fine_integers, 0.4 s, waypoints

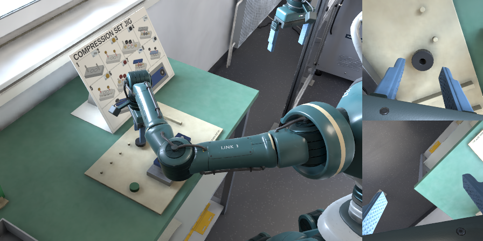R 416 17 326, 0 0 -100, 0 100 0, 110. L 469 493 64, -1 0 -100, 100 -7 -1, 50. Base. Camera -366 798 933, 65 -35 -67, -43 -90 5
41619,1669,32616,11,31413,4,11000,46914,49349,6358,-22950,-21357,43,5009,0,0,0

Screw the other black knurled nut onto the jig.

41619,1665,32614,10,31414,3,11000,46879,49300,2900,-22961,-21339,44,5009,-12,2,-1
